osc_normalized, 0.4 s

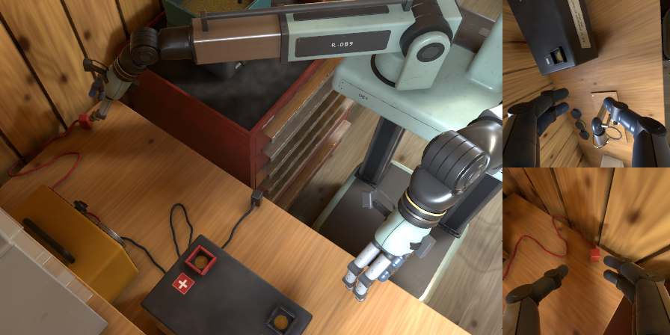R 540 -722 119, 42 -49 -77, -77 -64 -1, 50, tips 0 -34 145, 12 33 146, -12 33 146. L 590 26 297, 47 -1 -88, -83 34 -44, 50, tips 0 34 145, 12 -33 146, -12 -33 146. Camera 882 12 1030, -40 -31 -86, -60 80 0

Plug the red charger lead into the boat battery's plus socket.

[0.008, -0.126, -0.096, 0.000, 0.000, 0.000, 0.20, 0.000, 0.000, 0.000, 0.000, 0.000, 0.000, 0.000, 0.000, 0.000, -0.029, 0.064, -0.112, 0.164, -0.076, -0.249, 0.20, 0.000, 0.000, 0.000, 0.000, 0.000, 0.000, 0.000, 0.000, 0.000]
